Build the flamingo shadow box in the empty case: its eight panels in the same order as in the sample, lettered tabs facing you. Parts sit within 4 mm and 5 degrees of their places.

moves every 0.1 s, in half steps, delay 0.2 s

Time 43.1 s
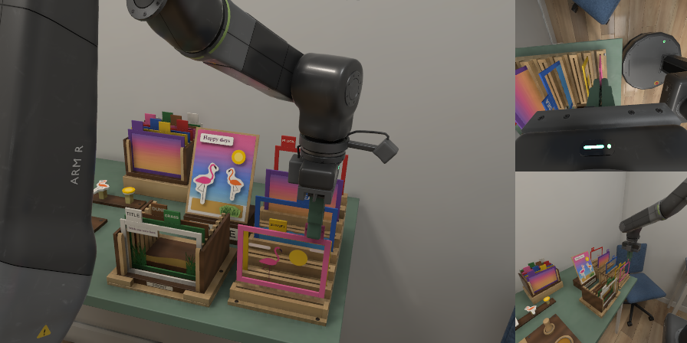C524 R525584398500600500473500404002e463482343

R488390511
R471404525
R445424541
R421452550
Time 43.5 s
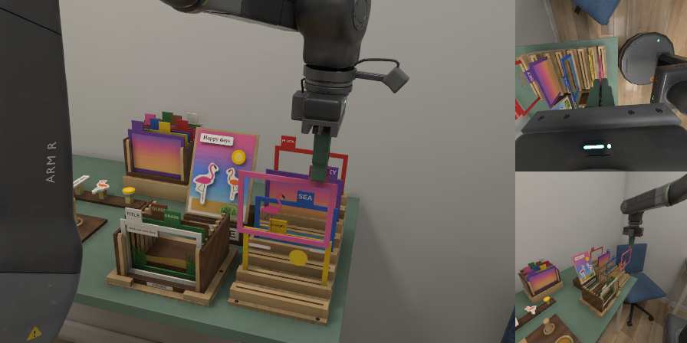C524 R523561400500600500473500404002e458479337

R405482551
R399504548
R400518545
R400530542
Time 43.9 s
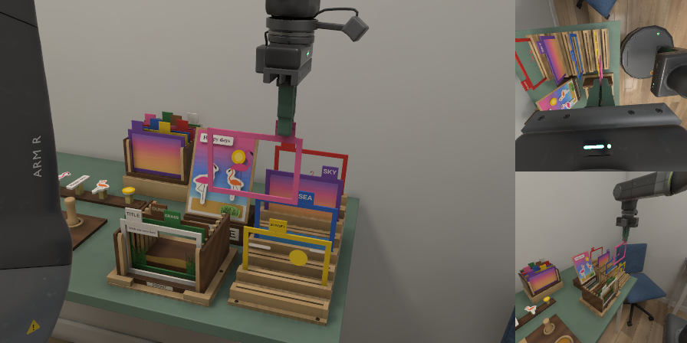C524 R506553410501600500473500404002e452479336

R401540538
R411548531
R430556522
R454552513
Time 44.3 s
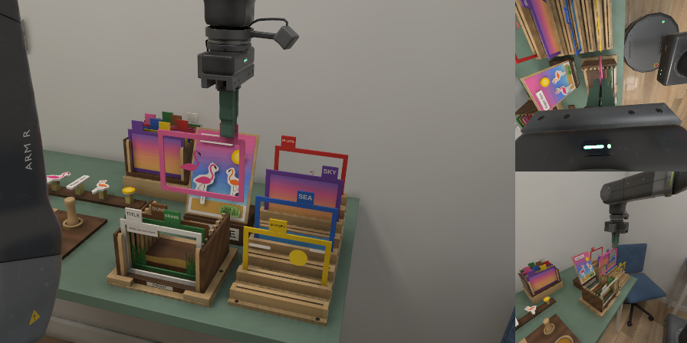C524 R485560419501600500473500404002e448479337

R479540506
R493524501
hold
hold
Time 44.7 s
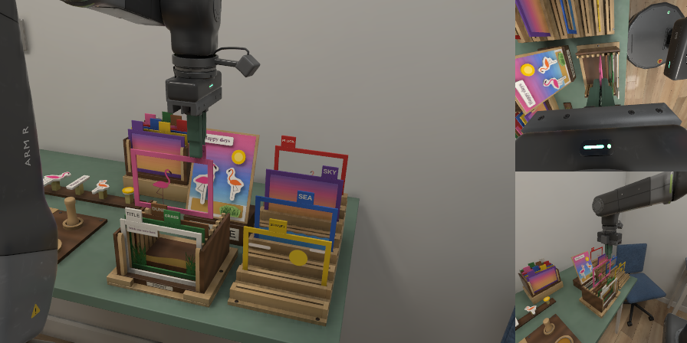C524 R477569421500600500473500404002e447479340

hold
hold
hold
R501500499
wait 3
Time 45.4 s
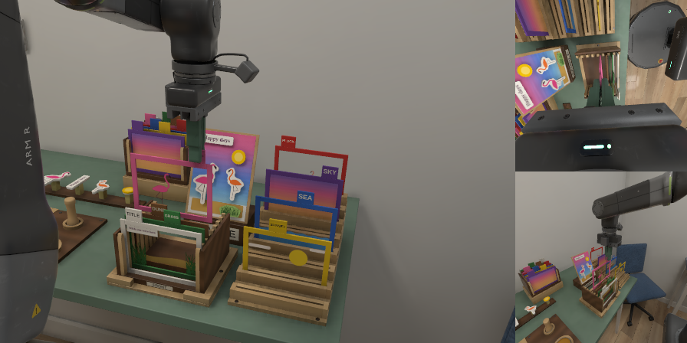C524 R477570421500600500473500404002e447479340

R497510497
R497524497
R499536499
R499546499
R499560499
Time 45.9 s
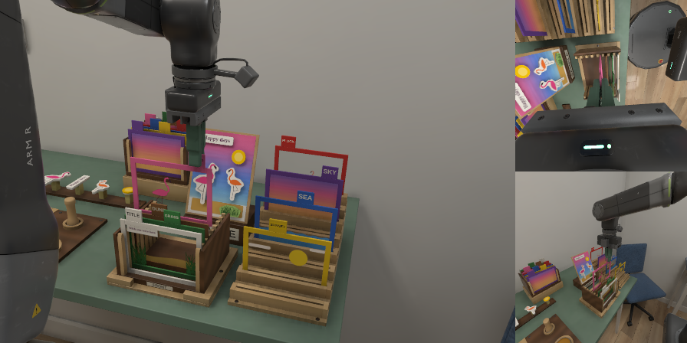C524 R477573421500600500473500404002e447479341

R499572499
R500572500
R500564500
R499546499
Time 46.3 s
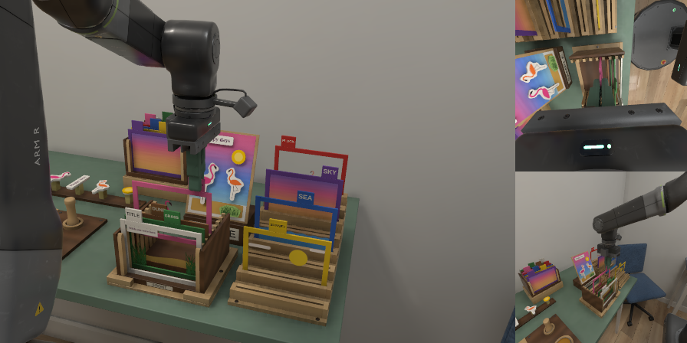C524 R477587421500600500473500404002e448481348

R499528499503500500520
R500510497
hold
hold
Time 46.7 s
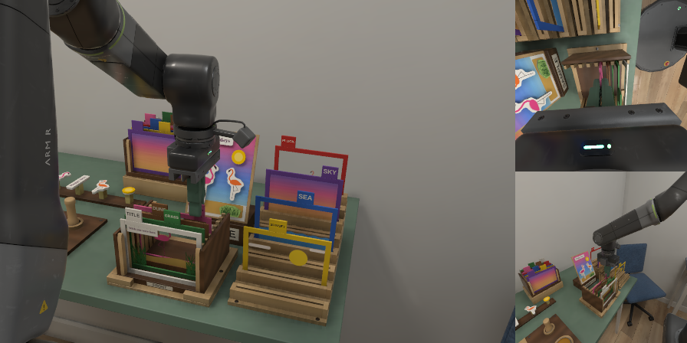C524 R477596421500600501473501404002e449483352

hold
hold
hold
hold
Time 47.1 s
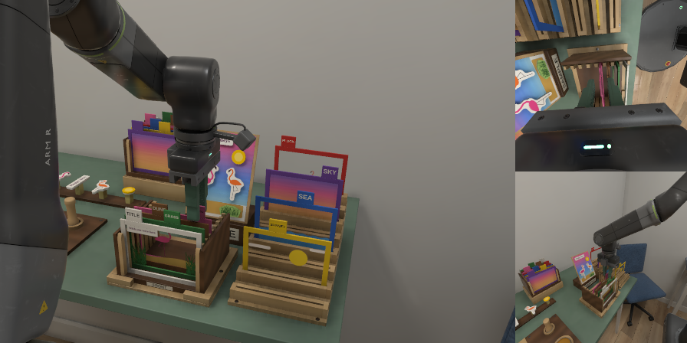C524 R477596421500600501473501404022e449483352

R499480499
R501458501
R514438512
R527428526
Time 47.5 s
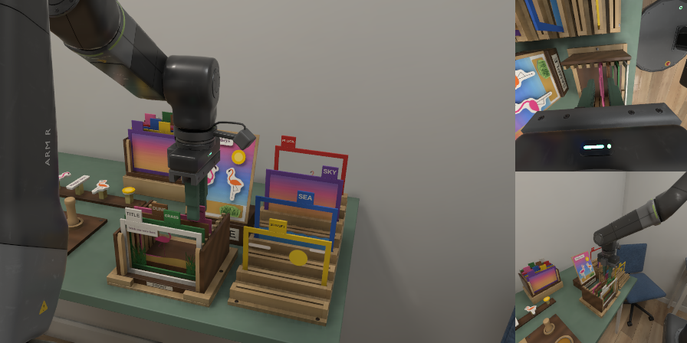C524 R477595421500600501473501404022e449482351

R545430545
R559438560
R568448570
R571452573
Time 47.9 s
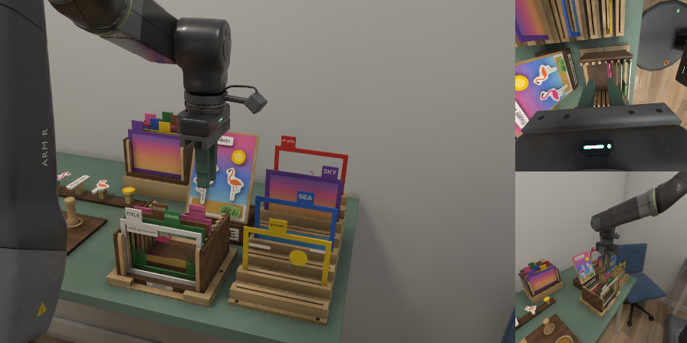C524 R484579429500600501473501404022e451483352

R571456573
R571458573
R573466575
R574476576500500500500
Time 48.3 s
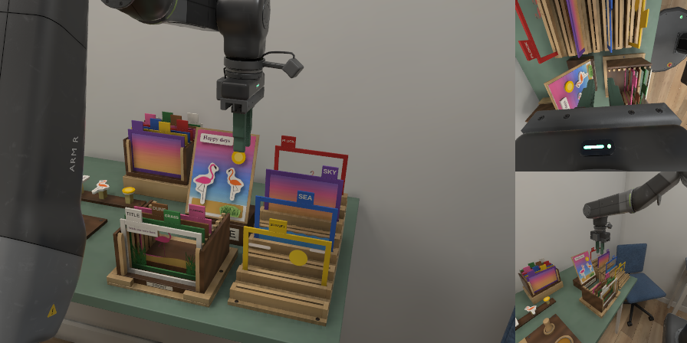C524 R497570443500600501473501404022e457488362

R571498573
R563520564
R541544541
R519556520
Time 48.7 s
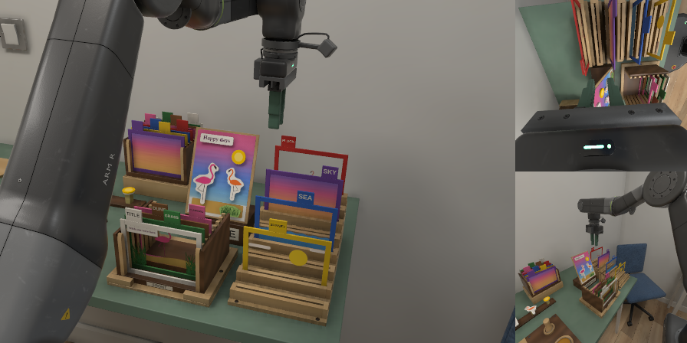C524 R513566459499600500473500404022e466499379

R505546506
R500530500
R499512499
hold
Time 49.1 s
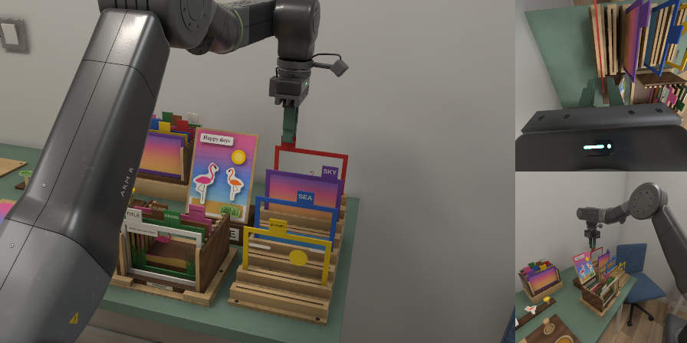C524 R519576465499600500473500404022e471507386

R499498499
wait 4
R496498498
hold
hold
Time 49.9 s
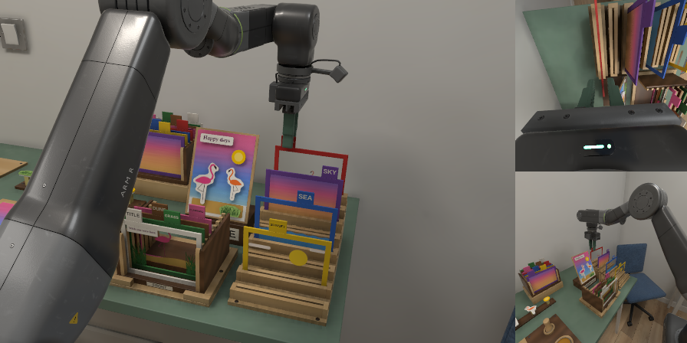C524 R519578465500600500473500404022e471507386

hold
R500498497500500500478
hold
R499498499
hold
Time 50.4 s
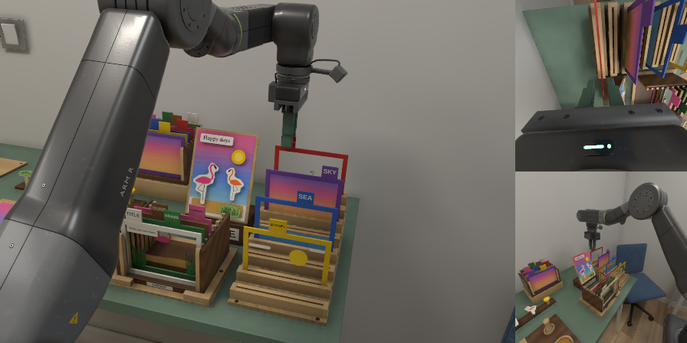C524 R519578465500600500473500404022e471507386

hold
hold
R499496499
R499482499
R499460499
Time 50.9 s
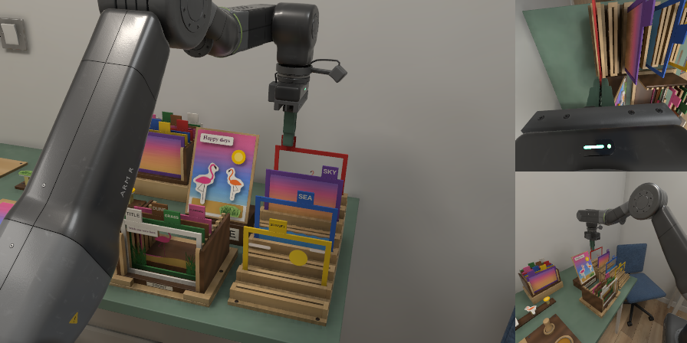C524 R518577465500600500473500404002e471507386

R499430496
R499408496
R497396494
R493396487
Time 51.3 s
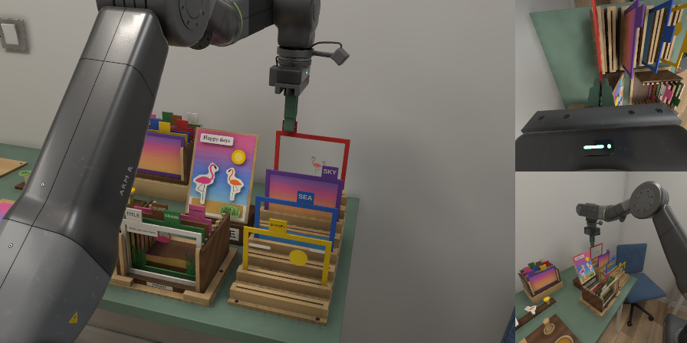C524 R518567465500600501473500404002e470506386

R485400473
R474410458
R457442442
R440476430
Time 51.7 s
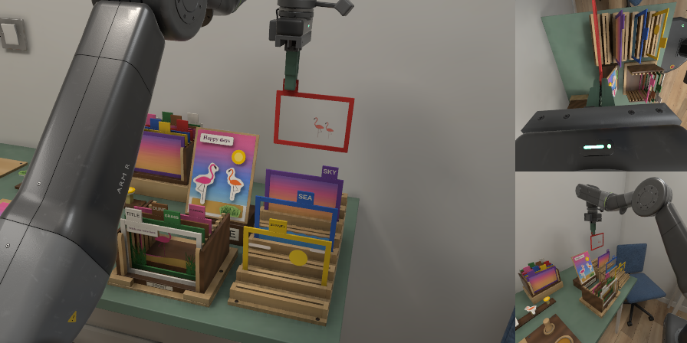C524 R517546461500600501473501404002e469504384

R427506428
R421526434
R420536441
R417536446
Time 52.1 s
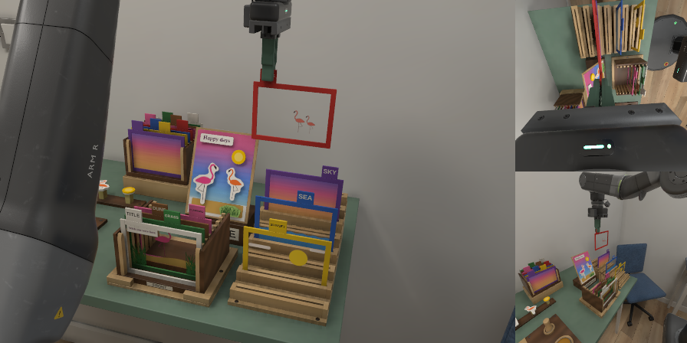C524 R504542447500600501473501404002e461491368

R412536453
R409538459
R406540464
R406542470
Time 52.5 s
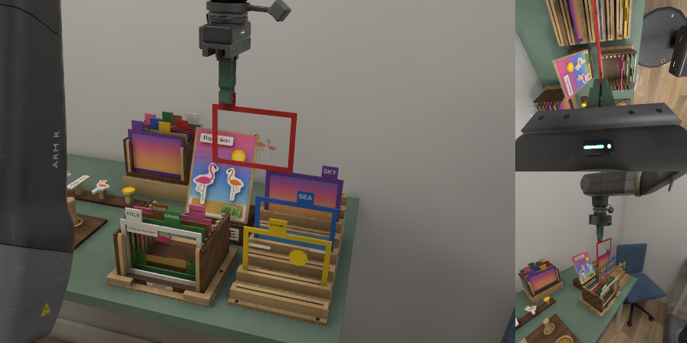C524 R486551437500600500473500404002e452483353

R407544480
R410548489
R421548495
R438544498500500500500
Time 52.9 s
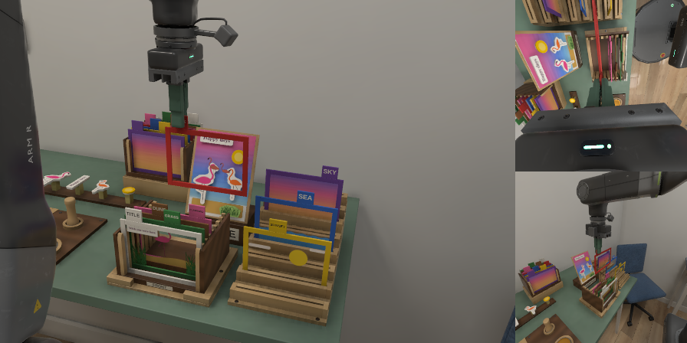C524 R466560432500600500473500404002e445480344

R462534500
R482524501
R494512500
hold
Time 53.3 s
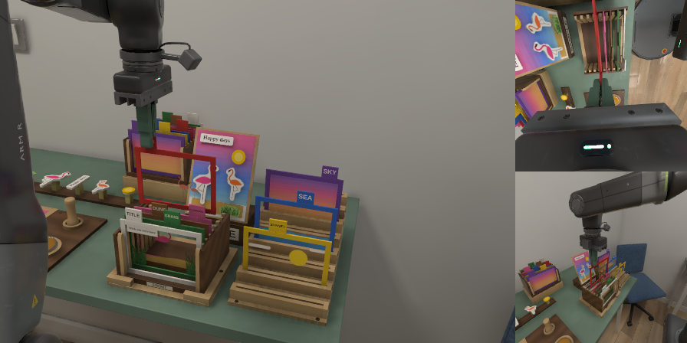C524 R454569432500600500473500404002e442480345

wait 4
R503500500
hold
hold
hold
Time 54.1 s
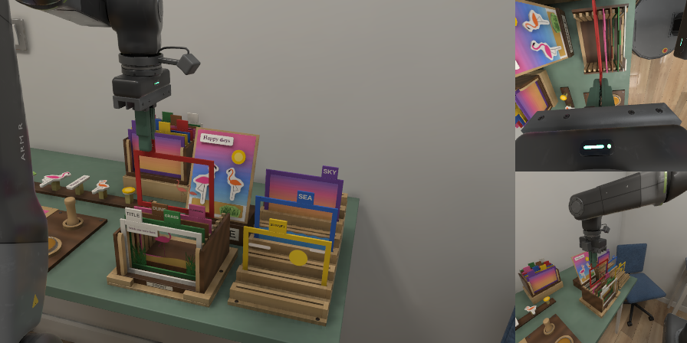C524 R454570432500600500473500404002e442481346

R502510496
R500524494
R502536496
R500546497
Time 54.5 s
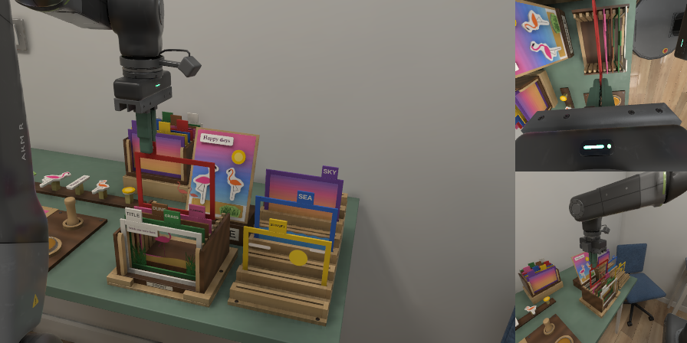C524 R454572432500600500473500404002e442481346

R500560497
R500572497
R500572500
R500564500
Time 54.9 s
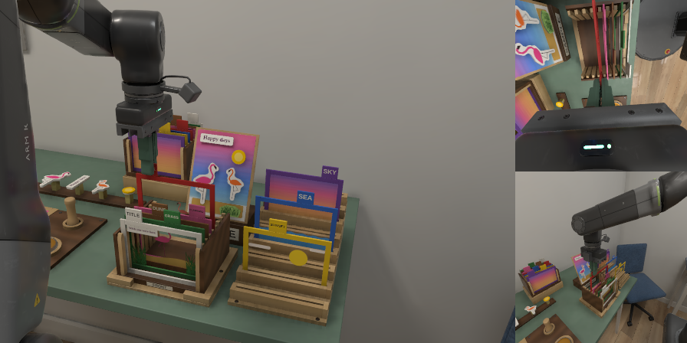C524 R454583431500600500473500404002e442482349

R500546497
R500526497501500501520
R500512497
hold
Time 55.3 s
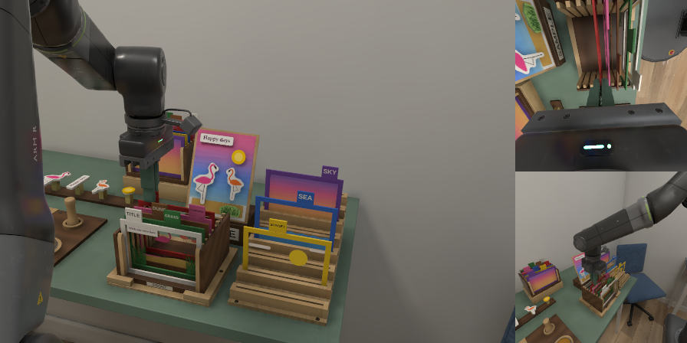C524 R454596432500600500473500404002e442484357

hold
hold
hold
hold
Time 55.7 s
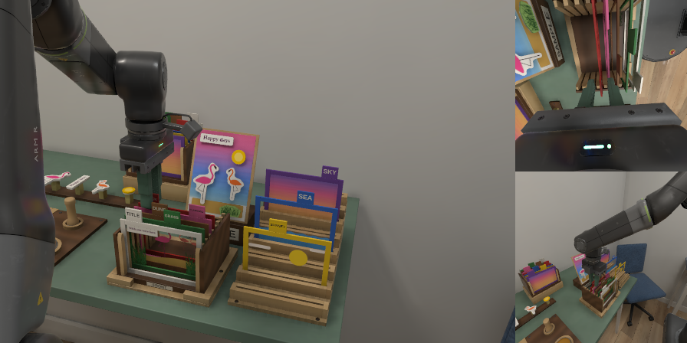C524 R454596431499600500473500404022e442484357

hold
R501480499
R507462499
R533452494
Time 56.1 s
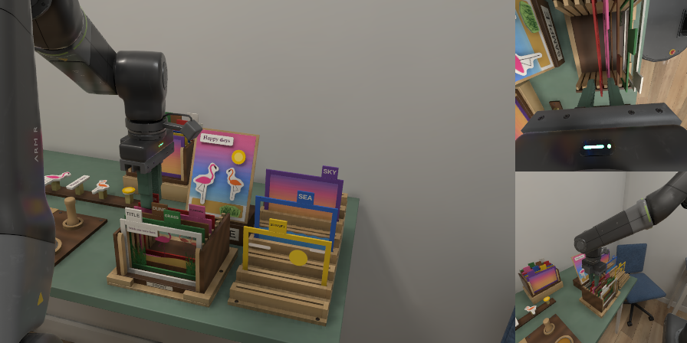C524 R454596431499600500473500404022e442484357

R561452492
R588458492
R604470491
R611478489
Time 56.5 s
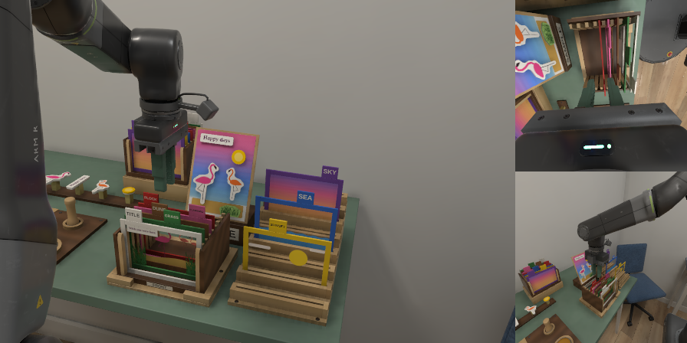C524 R466585431499600501473500404022e445482352

R611482489499500499500
R611486489
R609490491
R609492488
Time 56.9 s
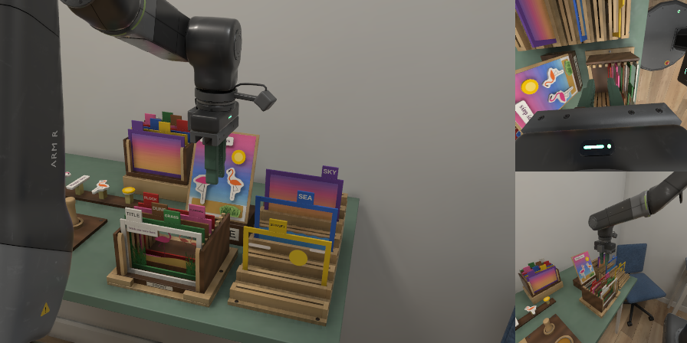C524 R490582429499600500473500404022e453484354

R609496488
R606502491
R598512490
R572528492
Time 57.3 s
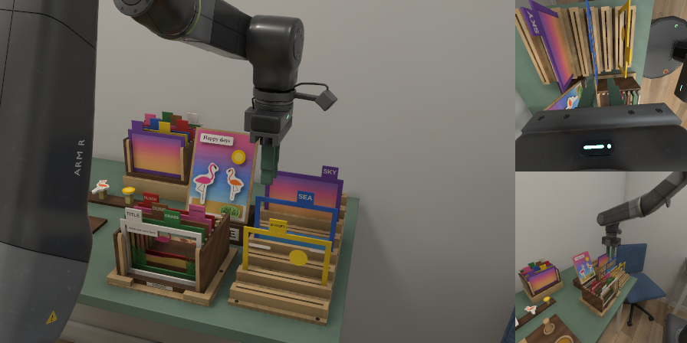C524 R513581427499600500473500404022e463487358

R544538494
R519536496
R503526497
hold
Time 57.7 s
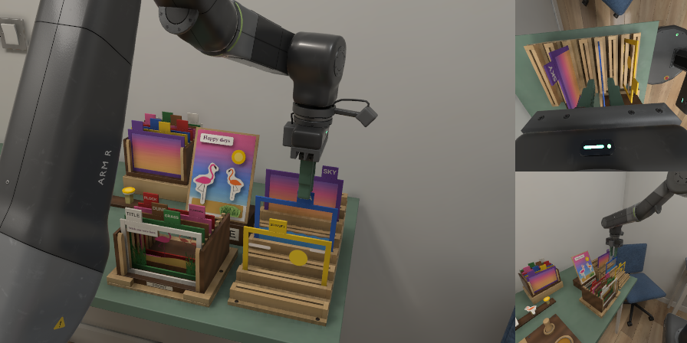C524 R525588426499600500473500404022e470490363

R496502498
hold
hold
R499498499
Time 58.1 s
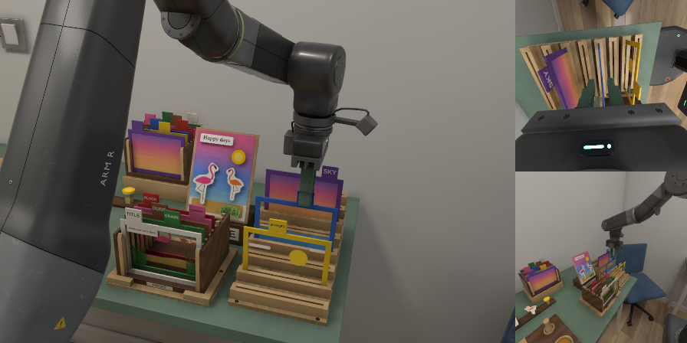C524 R525590426500600500473500404022e470491363

hold
hold
hold
R496498498
hold
hold
hold
R499498499500500500478
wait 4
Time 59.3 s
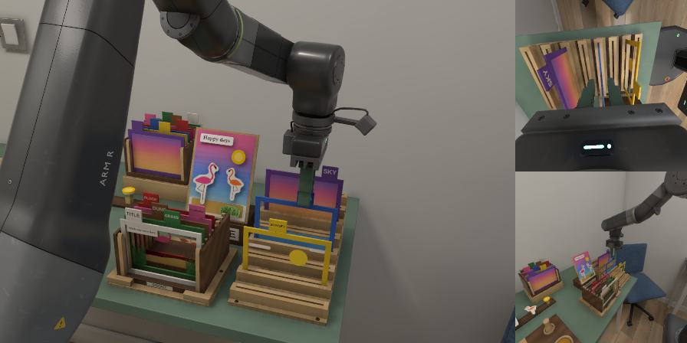C524 R524590426500600500473500404022e470491363

hold
R499488499
R499470499
R499446499
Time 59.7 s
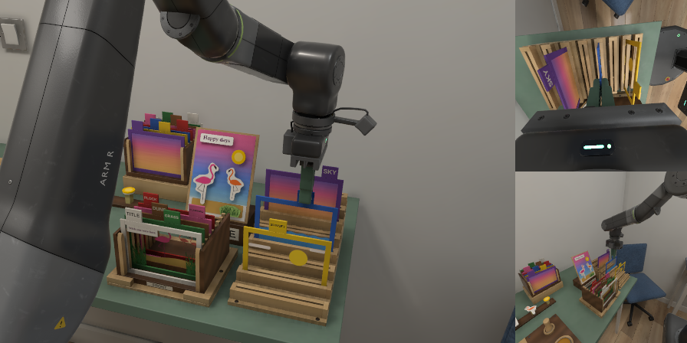C524 R524590426500600500473500404002e470491363

R497424497
R480418499
R450428503
R420446509
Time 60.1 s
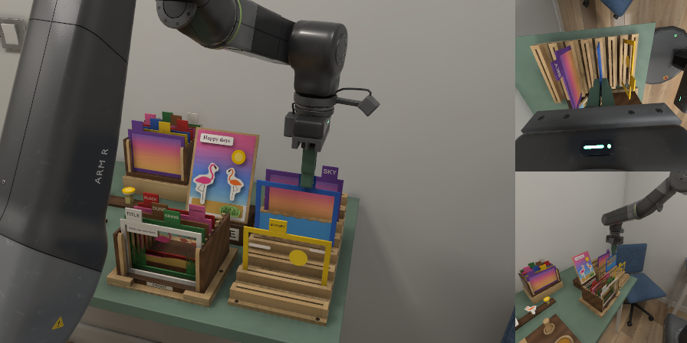C524 R524577426500600500473500404002e467488358

R401462508
R391474509
R388482509
R388488509
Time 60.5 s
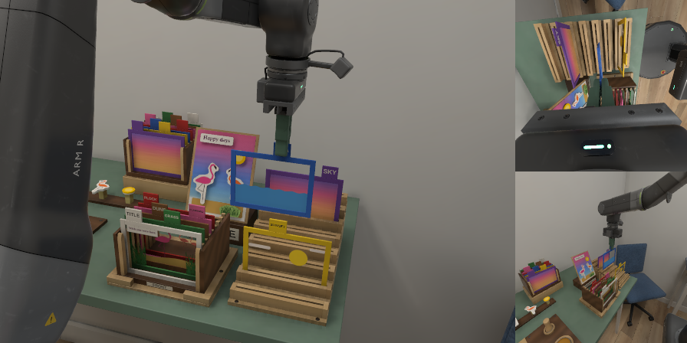C524 R507567428500600500473500404002e457483352

R388494509
R396502509
R409514508
R435524506
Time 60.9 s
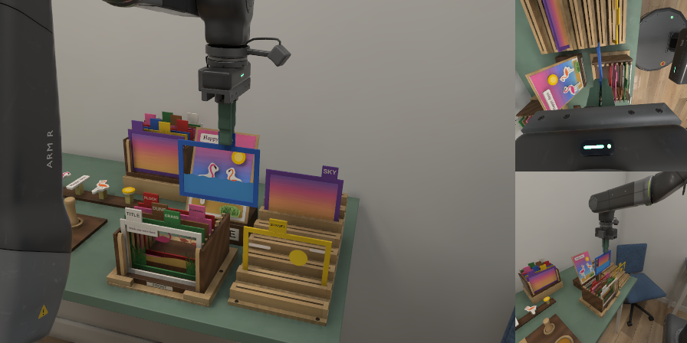C524 R486565430500600500473500404002e450481348

R466526502
R489518500
R496508498
hold
